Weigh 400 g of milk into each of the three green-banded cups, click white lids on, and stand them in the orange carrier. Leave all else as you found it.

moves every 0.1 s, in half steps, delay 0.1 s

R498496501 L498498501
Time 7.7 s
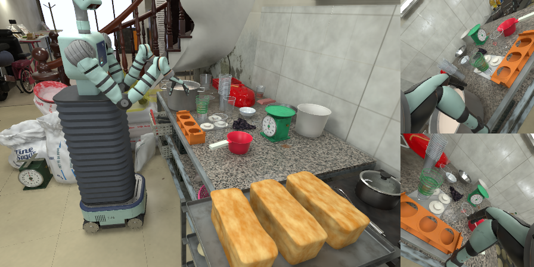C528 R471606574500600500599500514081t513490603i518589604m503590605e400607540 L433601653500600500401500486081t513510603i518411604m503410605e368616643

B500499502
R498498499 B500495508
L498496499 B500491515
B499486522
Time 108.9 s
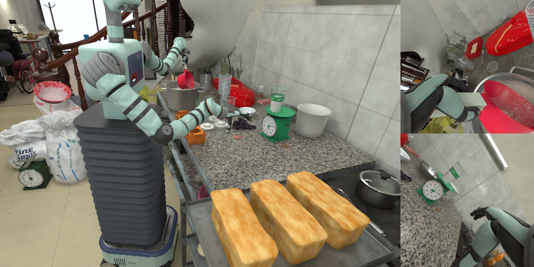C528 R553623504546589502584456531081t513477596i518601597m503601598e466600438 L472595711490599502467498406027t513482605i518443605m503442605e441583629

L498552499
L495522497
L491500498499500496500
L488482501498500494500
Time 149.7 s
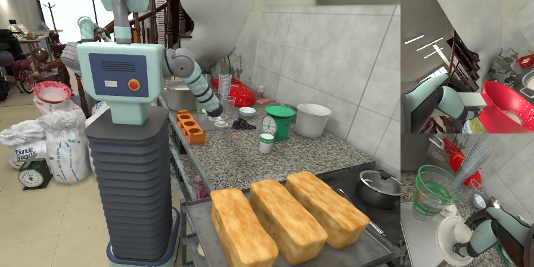C528 R520643611500600501573500568037t513513604i518564605m504563605e522607522 L355542638522586546501547412027t513482605i518443605m504442605e348584573

R587454454498524501500t502528492i500483496e529486476
R596462450498526501500t502530491i500480495m500488497e528486472
R600470447499526498500t502529492i500481495e529486468
R601474442499528498500t502526493i500483496m501489497e528486466
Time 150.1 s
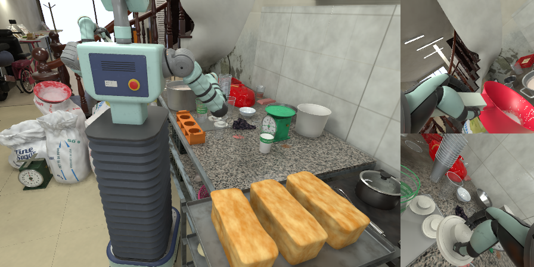C528 R539630602499600500584500555036t513515604i517563605m503562605e528604516 L355542638522586546501547412027t513482605i518443605m504442605e348584573

R598476439500528500500t501523495i500486497m501491498
R590482435499528498500t501519496i500488498m501492498
R587488429499528498500t500517497i500490499m500493499
R583492424499528498500t500515498i500491499
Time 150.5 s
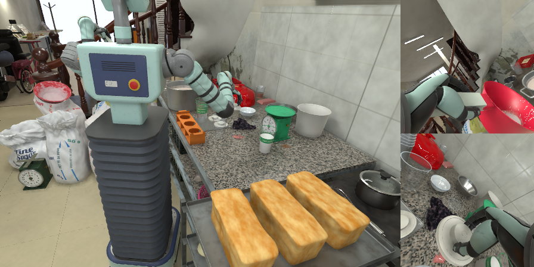C528 R561626589500600501593500536036t513514604i518563605m504562605e534602507 L355542638522586546501547412027t513482605i518443605m504442605e348584573

R580496419498528499500t500514498i500492499m500494499e517486454
R574502414498526501500m500494498
R569506411500526500500t501514497i499493498
R566510406499528498500
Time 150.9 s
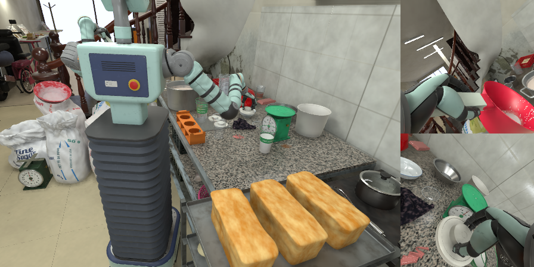C528 R579626571499600500599501516037t513513605i518563606m504562606e537599496 L355542638522586546501547412027t513482605i518443605m504442605e348584573

R563514402499528498500t501518497i500491498m500493498
R562514405499526498500t501524495i500487498m500491498
R557512410499526498500t502532491i500482495m500489496e503486458
R545510428499520498500i499481495m501488496
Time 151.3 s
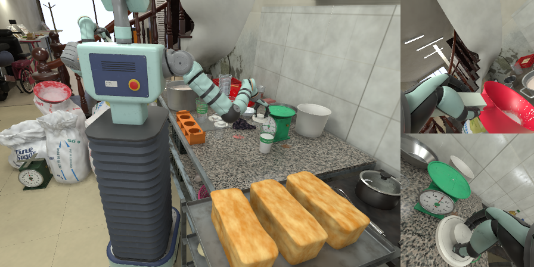C528 R594629550499600501600501496037t513513604i518563605m503562605e537597485 L355542638522586546501547412027t513482605i518443605m504442605e348584573

R532506448499514498500t502529491i499482495
R517502471t502527493i500484496m501489497
R504498491498502501500t502525494i500485497m500490497
R498496499t501522495i500487497m500491497
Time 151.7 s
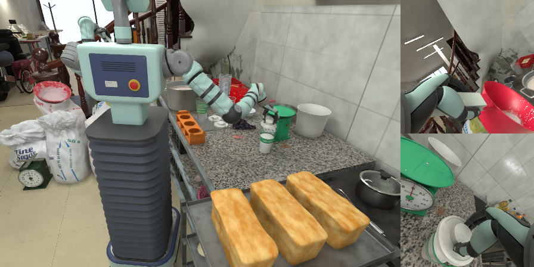C528 R602631539500600501599500484036t513514604i517563605m504562605e538595479 L355542638522586546501547412027t513482605i518443605m504442605e348584573

Rt501518496i499489498m500492498
Rt501515497i499491498m500493498
Rt501514498i500492499m500494499
hold
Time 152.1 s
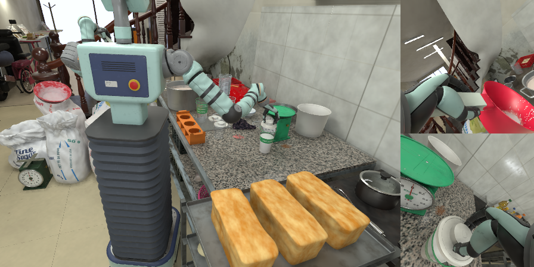C528 R602631539500600500599500484036t513513604i517563605m504562605e538595480 L355542638522586546501547412027t513482605i518443605m504442605e348584573

R498496499t501519496i500490498m500492498
Rt501521496i499488498
hold
R498496499t501523495i500487497m500491497
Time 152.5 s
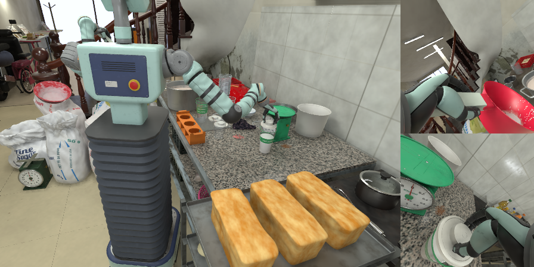C528 R602631539500600500599500484037t513513605i518563605m503562605e538595480 L355542638522586546501547412027t513482605i518443605m504442605e348584573

R496496499t501522495i500487497
hold
hold
hold
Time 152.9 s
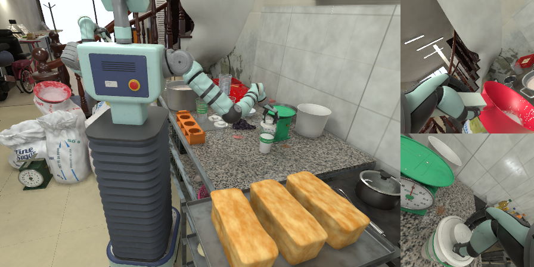C528 R602631539500600500599500484036t513513605i518563605m503562605e538595480 L355542638522586546501547412027t513482605i518443605m504442605e348584573

hold
R501512496
R505526495
R503526495t501521496i499488498m501492498
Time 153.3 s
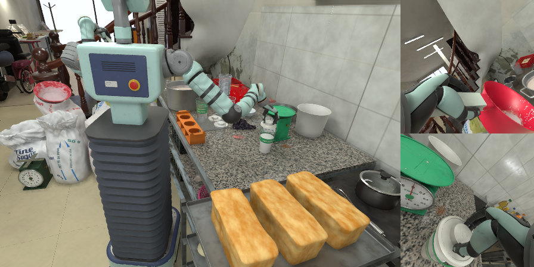C528 R602632539500600500599500484036t513513605i518563605m503562605e538595480 L355542638522586546501547412027t513482605i518443605m504442605e348584573

R501518496
R499514496t502524495i500487497m501491498
R498514499t502524495
R498514499i500486497
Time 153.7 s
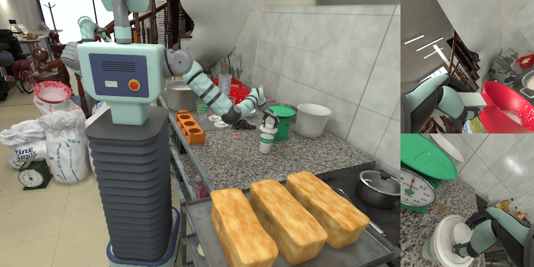C528 R603638538500600500599500484039t513512605i517564606m503563606e537596480 L355542638522586546501547412027t513482605i518443605m504442605e348584573

R498520499t502528493i499484496m500489497
R498528499t502532491i499480495m500487497
R499534498t503535489i499477494m500486496
R499534498t504539487i499474493m501484496
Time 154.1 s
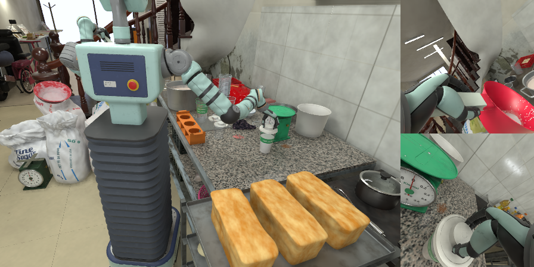C528 R603638538501600500599499484040t513511605i518565605m503564605e537596480 L354543638523586546501547412027t513482605i518443605m504442605e348584573

Rt504540486i499473492m501483495
Rt504541486
R500532500t504540486
R499518498t504540487i500473493m501483496
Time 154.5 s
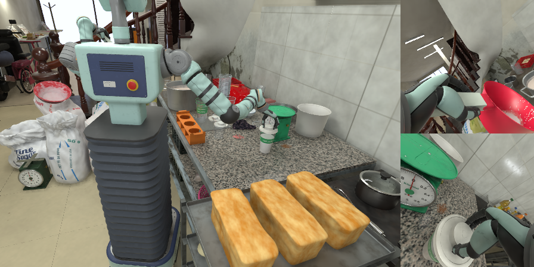C528 R603638538501600501599499484042t513511604i517565605m503565605e537596480 L354543637523586546501547412027t513482605i518443605m504442605e348584573

R499502498t503539488i500474493
R500488500501502502500t503538488i500475493m501484496
R498472501t503535490i499477494m501485496e505492497
R496458499t502532492i499479495m501486496
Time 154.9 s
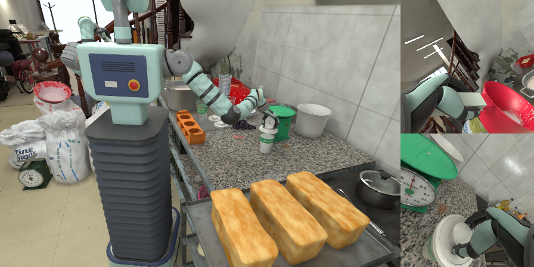C528 R603638538500600500599500484043t513510605i518566606m503565606e536597480 L356543638522586546501547412027t513482605i518443605m504442605e348584573

R495454495t502529494i498481496m500487497
R495470495t502527494i499483496m500488497
Rt502526495i499484497m500489497
R500494500i499483497
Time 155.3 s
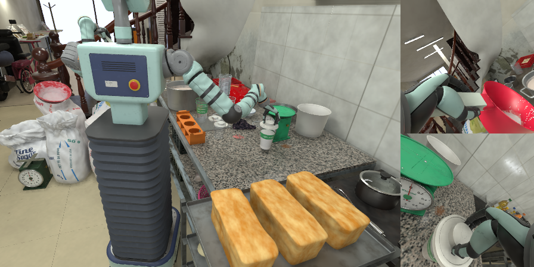C528 R602631538500600500599500484043t513509605i518566606m503564606e538595479 L355542638522586546501547412027t513482605i518443605m504442605e348584573

Rt502533492i499480495m501487496
Rt503538489i499476494m501485496
Rt503541487i499474493m501484495
Rt503542486i499473492
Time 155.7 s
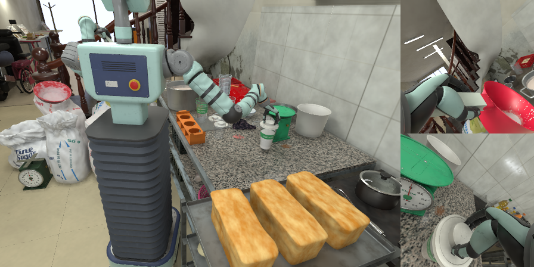C528 R603632538500600500599500484043t513509605i518566606m503564606e538595480 L356542638522586546500547412027t513482605i518443605m504442605e348584573

Rm501484495
Rt503541487i499474493
Rt503539488i499475493
Rt502537490i500477494m501486496
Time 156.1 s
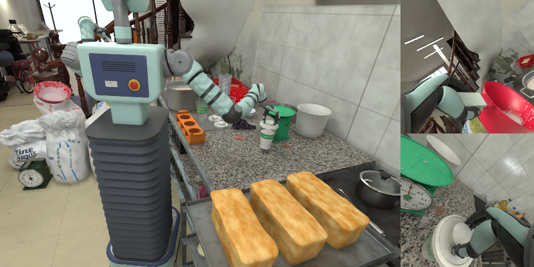C528 R603631538500600500599500484043t513509605i518565606m503564606e538595480 L355542638522586546501547412027t513482605i518443605m504442605e348584573

Rt502534491i500479495
Rt501532492i500480495m501487496
Rt501531493i499481496m501488497
Rt501530493i499482496
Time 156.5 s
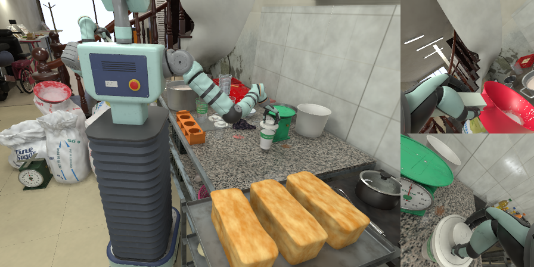C528 R603632538500600500599500484043t513509605i518565606m503564606e538595480 L356542638522586546501547412027t513482605i518443605m504442605e348584573

hold
Rt502529493
Rt502530493
Rt502532493i499481496m500487496
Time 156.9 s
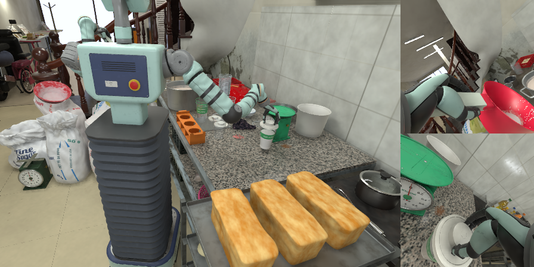C528 R603632538500600500599500484043t513509605i518566606m504564606e538595480 L355542638522586546501547412027t513482605i518443605m504442605e348584573

Rt503535491i499478495m500486496
Rt503537490i499477494m500485495
hold
Rt503536490
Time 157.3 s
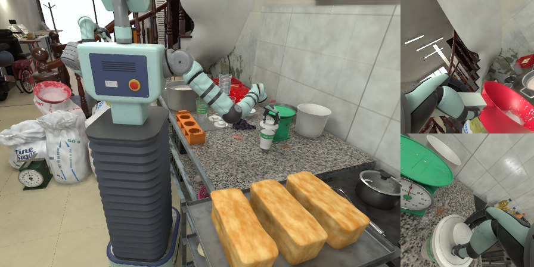C528 R603632538500600500599500484043t513509605i519565606m503564606e538595480 L355542638522586546501547412027t513482605i518443605m504442605e348584573

hold
hold
hold
R488484507500492500500
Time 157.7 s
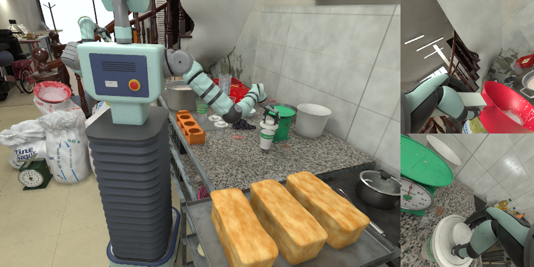C528 R603632538500600500599500484043t513509605i519565606m503564606e538595480 L356542638522586546501547412027t513482605i518443605m504442605e348584573

R476472519500482500500
R463460533500470500500
R454448543500462500500
R447440549500456500500t503535491i498479495m501486496
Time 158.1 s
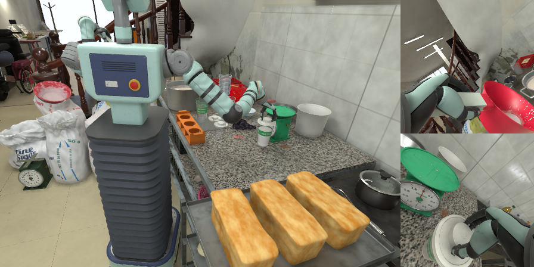C528 R598627543500600500600500497043t513509605i519565606m503564606e538594478 L356542638522586546501547412027t513482605i518443605m504442605e348584573

R444438554500452500500
R441438557501450502500e521472503
R440436555501450502500e525470508
R440436555501450502500
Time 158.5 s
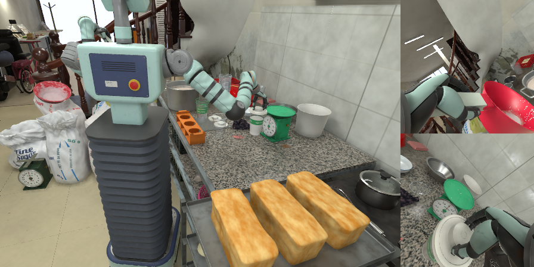C528 R586615555500600500595500532043t513509605i518565606m503564606e541590478 L355542638522586546501547412027t513482605i518443605m504442605e348584573

R440438553502450501500
R439442549502448499500
R438446546500448500500
R436452538501450502500
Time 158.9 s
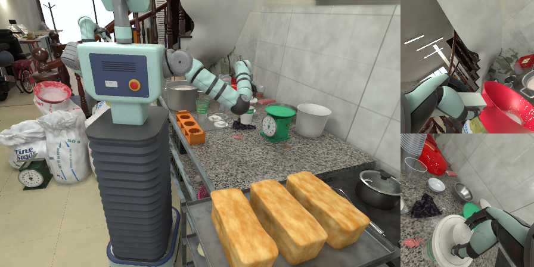C528 R573603567501600500576500565043t513509605i518565606m503564606e546585482 L356542638522586546501547412027t513482605i518443605m504442605e348584573

R434458532501450502500
R431464529501450502500e510490520
R431470522501450502500e506496521
R428476517501450502500e505498517
